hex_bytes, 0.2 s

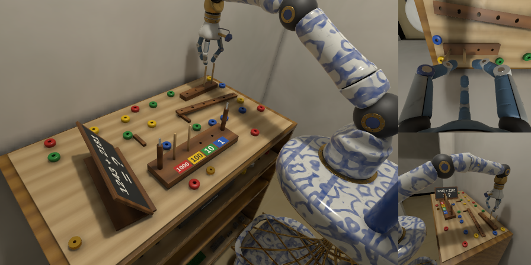R 73 412 960, 0 100 0, -96 0 -26, 33, tips 0 -24 147, 22 12 146, -21 12 147. Base. Camera 570, 6 64 76, 100 -10 0

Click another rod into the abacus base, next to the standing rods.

7FD7FF84E800800800D038008418007CC7E58018327EA800800800800
